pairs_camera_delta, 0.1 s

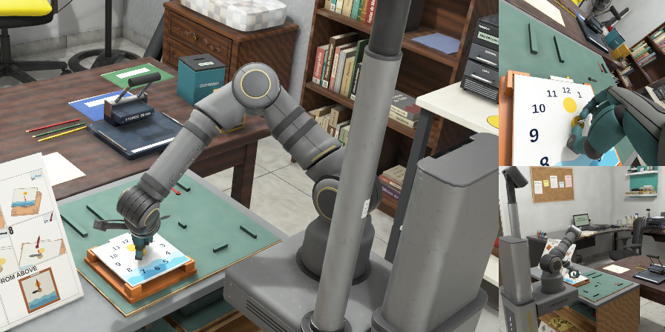R -227 185 1516, -11 86 49, 12 -48 87, 7, tips 14 25 91, 15 51 91, 5 38 53. Base. Camera 974, 10 -86 -49

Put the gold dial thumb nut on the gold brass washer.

position x=+1 y=+2 z=-1 rotation rx=-3.1 ry=+26.4 rz=+15.0 grip=-7 thumb thumb_x=+1 thumb_y=+5 thumb_z=-2 index index_x=+1 index_y=-5 index_z=-2 middle middle_x=+0 middle_y=+0 middle_z=+0
